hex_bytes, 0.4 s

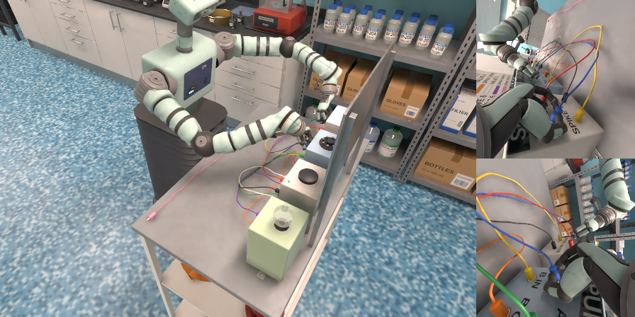R 279 759 880, 42 88 -23, 48 0 88, 3, tips 15 28 90, 16 48 91, 6 38 53. L 380 759 1039, 35 90 -25, 59 0 81, 1, tips 15 -29 90, 19 -48 91, 5 -38 53. Base. Camera 864, 1 68 73, 100 -1 0

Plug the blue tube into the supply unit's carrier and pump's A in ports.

7C17D982F7257E3662FFF8138387D180F7CF7D08008008007C281882A8BA7EC98FFFF8017E67E68088157E18008008007FC800801
